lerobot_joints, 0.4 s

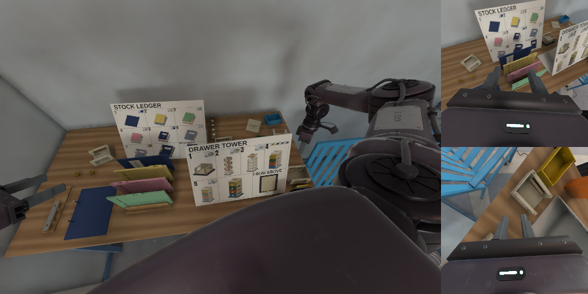R joints 69 71 -105 56 -75 18 48, 317 -582 108, -28 16 -95, -41 87 26, 26. L joints 86 101 -92 124 -37 19 -109, 462 277 367, 51 -60 -61, -77 -64 0, 58. Torso joints 870. Base. Camera 118 -35 769, 49 -26 -83, -47 -88 0
{"right_j1.pos": 69.0, "right_j2.pos": 71.3, "right_j3.pos": -105.1, "right_j4.pos": 55.6, "right_j5.pos": -75.0, "right_j6.pos": 18.4, "right_j7.pos": 47.6, "right_grip.pos": 23, "left_j1.pos": 85.9, "left_j2.pos": 100.7, "left_j3.pos": -91.6, "left_j4.pos": 124.3, "left_j5.pos": -36.5, "left_j6.pos": 19.0, "left_j7.pos": -109.3, "left_grip.pos": 53, "t1.pos": 870.0, "forward.pos": 0.0, "left.pos": 0.0, "turn_left.pos": 0.0}

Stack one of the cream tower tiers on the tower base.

{"right_j1.pos": 62.4, "right_j2.pos": 83.2, "right_j3.pos": -99.6, "right_j4.pos": 70.7, "right_j5.pos": -71.4, "right_j6.pos": 12.9, "right_j7.pos": 86.5, "right_grip.pos": 24, "left_j1.pos": 85.9, "left_j2.pos": 100.6, "left_j3.pos": -91.6, "left_j4.pos": 124.1, "left_j5.pos": -36.5, "left_j6.pos": 18.9, "left_j7.pos": -109.3, "left_grip.pos": 53, "t1.pos": 870.0, "forward.pos": 0.0, "left.pos": -0.1, "turn_left.pos": 0.0}
